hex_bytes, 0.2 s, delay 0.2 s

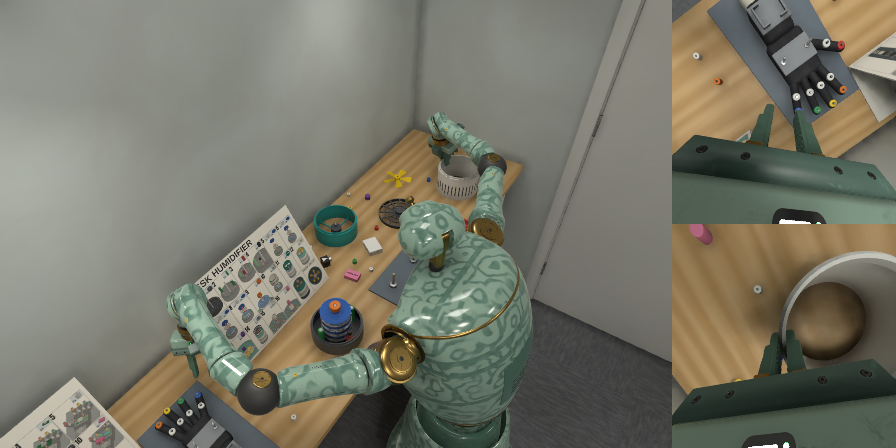R 372 1165 1544, 22 96 17, 62 -1 -79, 8. L -401 1086 607, 2 94 -34, -100 -1 -8, 28. Base. Camera 1251, -4 69 72, 100 6 0

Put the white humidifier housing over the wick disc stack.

7AC7D36648437FF75FFFF800800800800800800BDD800800800
